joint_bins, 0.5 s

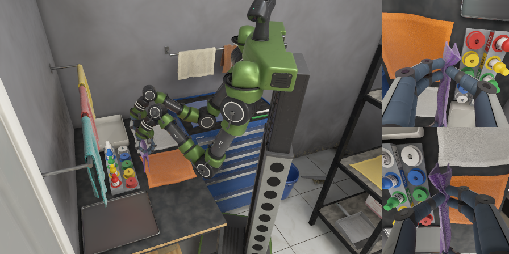R joints -14 22 103 12 -86 165, 609 -66 182, 1 0 -100, -84 -54 -1, 0, tips 0 -9 142, 12 9 144, -12 9 144. L joints -23 13 117 -32 -101 -141, 519 95 182, 0 0 -100, 87 49 0, 1, tips 0 9 142, 12 -9 144, -12 -9 144. Torso joints 713. Base. Camera 104 1129 1104, 15 -80 -58, -98 -18 0

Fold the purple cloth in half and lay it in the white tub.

149 134 121 140 131 116 0 128 128 128 128 128 128 128 128 128 110 146 104 117 132 141 0 128 128 128 128 128 128 128 128 128 128 128 128 128
